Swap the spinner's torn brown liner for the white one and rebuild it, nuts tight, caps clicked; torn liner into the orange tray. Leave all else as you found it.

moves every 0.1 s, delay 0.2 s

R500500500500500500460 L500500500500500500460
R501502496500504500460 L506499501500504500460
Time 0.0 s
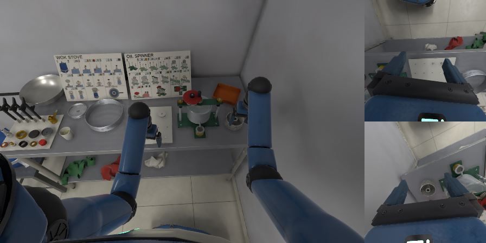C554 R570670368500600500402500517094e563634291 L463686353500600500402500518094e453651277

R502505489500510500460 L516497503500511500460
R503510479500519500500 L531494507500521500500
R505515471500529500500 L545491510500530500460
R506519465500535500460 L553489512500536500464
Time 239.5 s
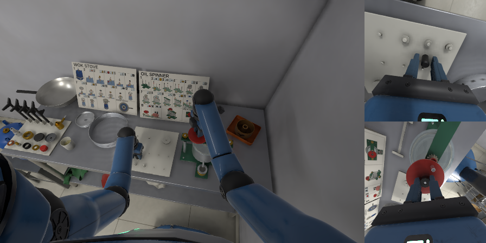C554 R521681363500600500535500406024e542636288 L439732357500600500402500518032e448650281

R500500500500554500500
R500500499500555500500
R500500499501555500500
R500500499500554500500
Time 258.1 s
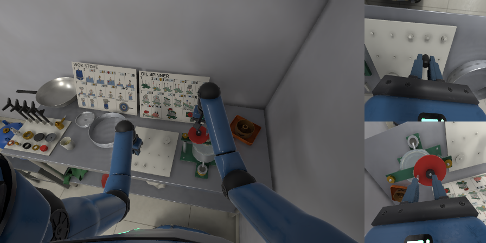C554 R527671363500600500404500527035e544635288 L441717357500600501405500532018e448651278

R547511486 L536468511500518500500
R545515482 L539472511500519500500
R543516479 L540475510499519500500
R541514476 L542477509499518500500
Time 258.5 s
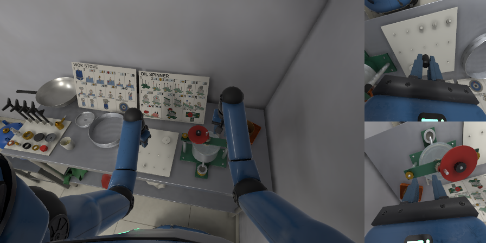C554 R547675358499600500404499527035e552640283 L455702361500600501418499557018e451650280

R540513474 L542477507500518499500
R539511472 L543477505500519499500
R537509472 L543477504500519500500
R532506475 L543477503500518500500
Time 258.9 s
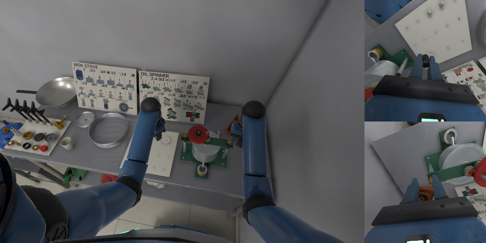C554 R566681347499600500404499527035e559646273 L473691365500600500438500578018e457647287

R526504479 L543478502500518499500
R518503484 L543478501500518499500
R511502490 L543478500500518500500
R505501495 L543479499500518500500
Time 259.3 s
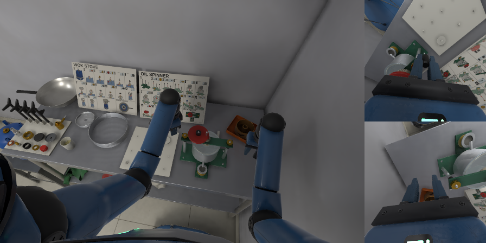C554 R579684337499600500404499527035e563649263 L493681366500600501462500593018e464644293

L544481499500518500500
L545484497500518500500
L543489494500517500500
L537496492500515499500
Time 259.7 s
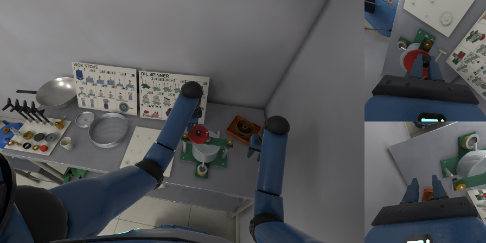C554 R581684335500600500404500527035e563650261 L513672365500600501490499599018e475639298

L530502491500513499500
L521504493500509499500
L514503495500505500500
L506502497500503500500
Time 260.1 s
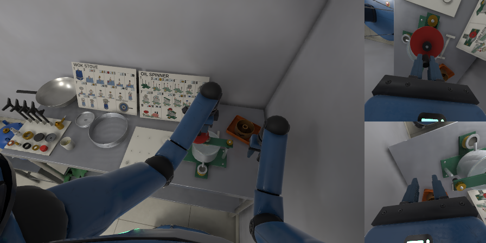C554 R581684335500600500404500527035e563650261 L528671362500600501512499599018e483635300

hold
L500500500
hold
hold
L500501500
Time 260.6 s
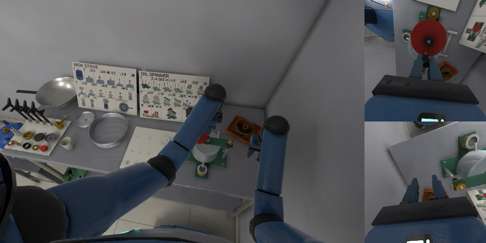C554 R581684335500600500404500527035e563650261 L531672361500600501516499599018e485634299

L500503501
L500505501
L500505500
L500505499
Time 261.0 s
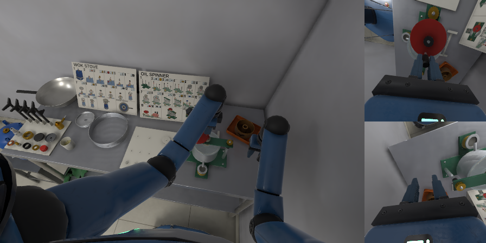C554 R581684335500600500404500527035e563650261 L531673361500600501516499599018e485634299

L500505499
L500505500
L500505500
L499505500
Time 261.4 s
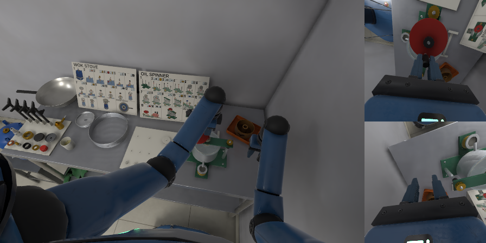C554 R581684335500600500404500527035e563650261 L531675361500600501516499599018e484634299

L499505500
L500505500
L500505500
L500505500
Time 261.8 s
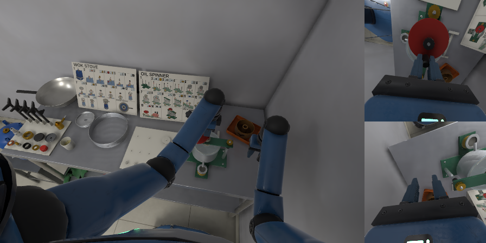C554 R581684335500600500404500527035e563650261 L531678361500600500516500599018e484635298

L500505499
L500504499
L499506500
L499508500
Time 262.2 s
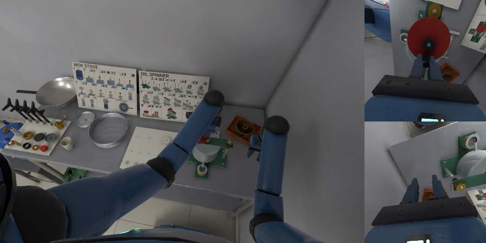C554 R581684335500600500404500527035e563650261 L531680362500600501516499599018e484635298

L499509500
L499510500
hold
hold
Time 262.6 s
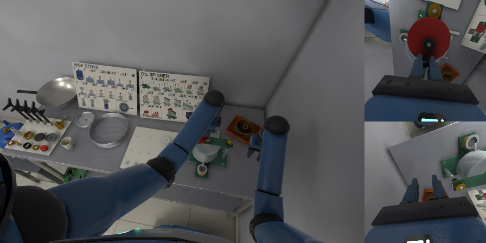C554 R581684335500600500404500527035e563650262 L531680362500600501516499599018e484635299

L499505500
L499502500
L499498500
L499496500
L500496499
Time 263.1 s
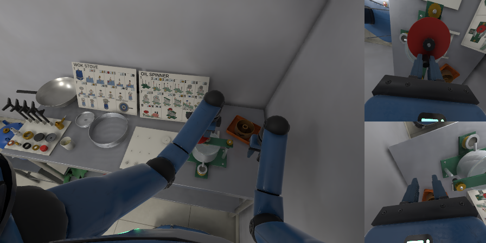C554 R581684335500600500404500527035e563650261 L531680362500600501516499599018e484635298

hold
hold
L500499499500500500500
hold
hold
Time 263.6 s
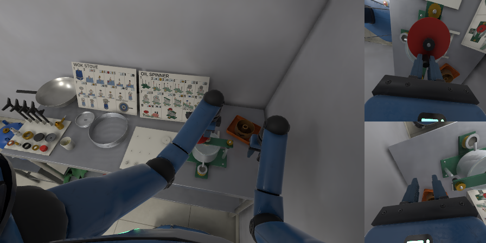C554 R581684335500600500404500527035e563650261 L531679361501600500516499599018e484635298

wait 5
R500499500500500500540 L500500500500500500540
L500500500500500500540
L500499499500500500540
R500500499 L500499499500500500540
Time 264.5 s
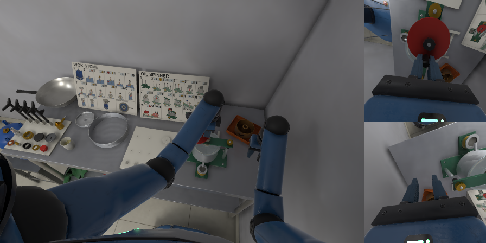C554 R581684335500600500404500527035e563650261 L531680361501600500516500599018e484635298

L499500500500500500537
R500500500 L499500500
hold
hold
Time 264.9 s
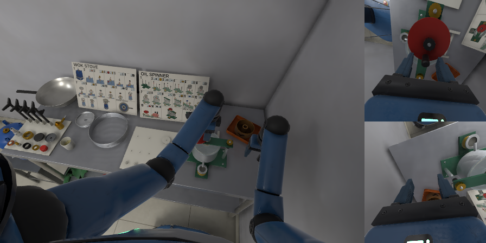C554 R581684335500600500404500527068e563650261 L531679361501600500516500599058e484635298

L500497500
L500488500500500501500
L499479500500499501500
L497476501500497500500
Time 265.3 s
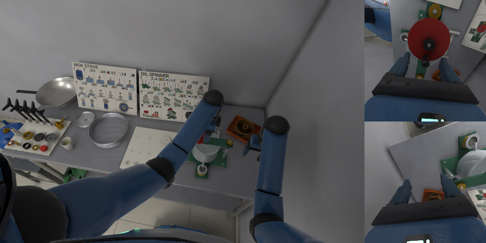C554 R581684335500600500404500527075e563650261 L531679361501600500516500599075e484635298

L492479502500495500500
L480489504500492500500
L467500506500489500500
L458511504499487500500
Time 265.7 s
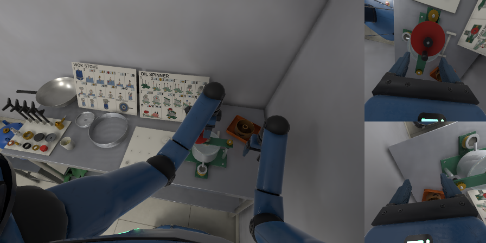C554 R581684335500600500404500527075e563650261 L529670362500600501511499599075e484634300

L454518501500485500500
L452520498500484501500
L451518496500484501500
L452515493500484500500
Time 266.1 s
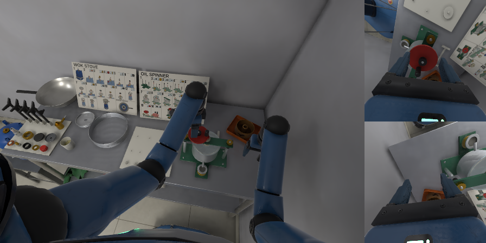C554 R581684335500600500404500527075e563650261 L512673364501600500491500600075e475639297

L452512490500484500500
L451509488500484500500
L453508487500484501500
L459506488500487501500
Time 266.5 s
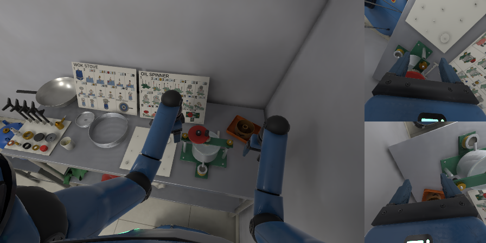C554 R581684335500600500404500527075e563650261 L490680361501600500467500594075e464646289

L467504491500489500500
L477503494500492500500
L487502496499496501500
L494501498500498501500
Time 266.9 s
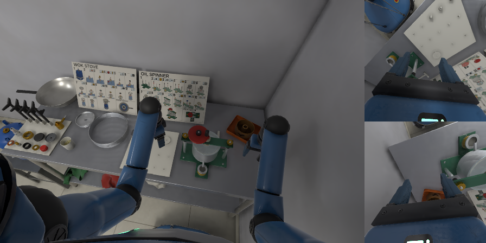C554 R581684335500600500404500527075e564650261 L472683356501600501448500585075e456650281

hold
hold
hold
hold
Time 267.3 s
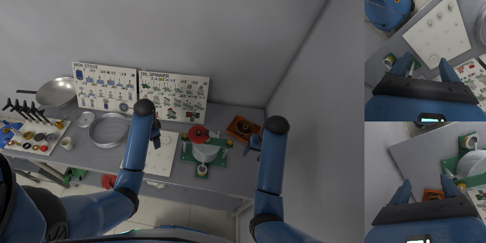C554 R581684335500600500404500527075e563650261 L468684355500600501444500583075e455650280

hold
hold
hold
hold
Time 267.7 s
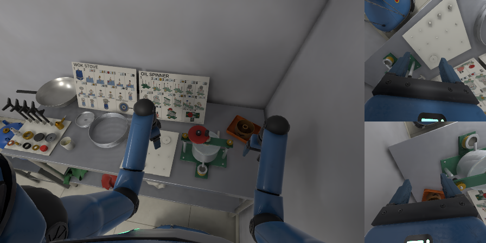C554 R581684335500600500404500527075e563650261 L468684355500600501444499583075e455650280

hold
hold
hold
hold
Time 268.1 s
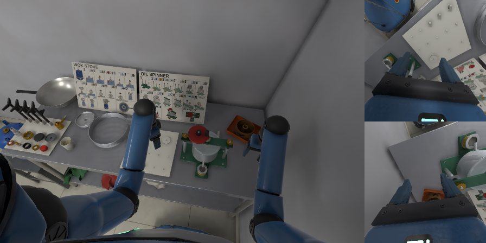C554 R581684335500600500404500527075e563650261 L468684355500600501444499583075e455650280

done
